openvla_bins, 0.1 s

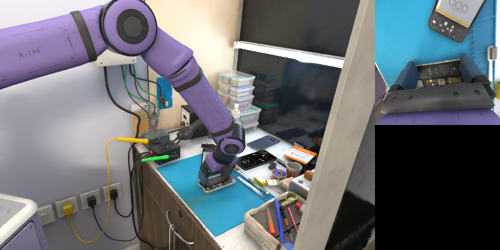R 92 170 877, -20 69 70, 88 -19 44, 87. Camera 544, 2 -91 -42

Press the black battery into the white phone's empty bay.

128 128 128 128 128 128 255
